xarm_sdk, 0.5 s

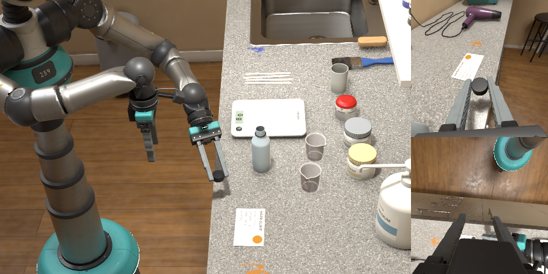R 460 62 216, 1 0 -100, -71 71 -1, 53. L 538 196 84, 77 -35 -54, -42 -91 -2, 30. Camera 1538 -603 1333, -60 46 -66, 66 75 -8
right.set_servo_cartesian([459.8, 61.5, 216.0, -179.5, 0.3, -134.8])
right.set_gripper_position(563)
left.set_servo_cartesian([537.6, 196.1, 83.6, -178.2, -57.6, -26.5])
left.set_gripper_position(314)

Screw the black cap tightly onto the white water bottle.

right.set_servo_cartesian([459.7, 61.5, 216.0, -179.5, 0.3, -134.8])
left.set_servo_cartesian([479.9, 94.8, 132.9, -178.8, -57.9, -41.2])
left.set_gripper_position(0)
